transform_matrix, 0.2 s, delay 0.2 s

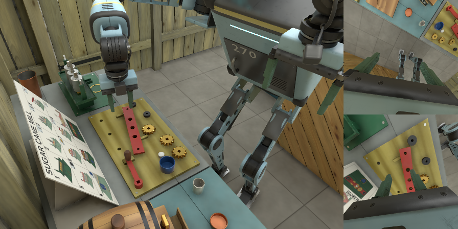R 498 -258 74, 1 0 -100, -89 47 -1, 50. L 386 206 316, 0 0 -100, 0 -100 0, 110. Base. Camera 876 307 641, -55 -49 -67, -68 73 2
right matrix: -0.465 -0.885 0.008 0.498 -0.885 0.465 0.005 -0.258 -0.008 -0.005 -1.000 0.074; gripper: 0.050
left matrix: 1.000 0.001 0.000 0.386 0.001 -1.000 0.000 0.206 0.000 0.000 -1.000 0.316; gripper: 0.110
base: 0.000 0.000 0.000

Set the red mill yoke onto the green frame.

right matrix: -0.499 -0.866 0.010 0.493 -0.866 0.499 0.004 -0.222 -0.008 -0.007 -1.000 0.038
left matrix: 1.000 0.001 0.000 0.386 0.001 -1.000 -0.001 0.206 0.000 0.001 -1.000 0.315
